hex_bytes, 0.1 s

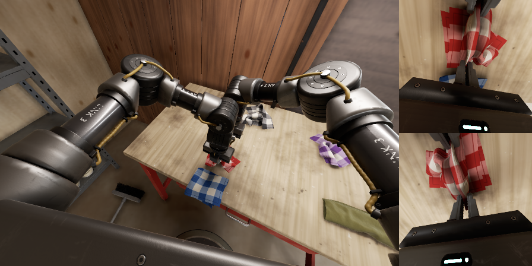R 127 581 421, -5 99 -11, -89 0 46, 11. L 77 580 327, 5 99 11, 86 1 -50, 4. Base. Camera 1448, 0 77 64, 100 0 0

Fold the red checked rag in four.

7FA8058338078087EAF2680080482D8047FD7E2FFF800800800
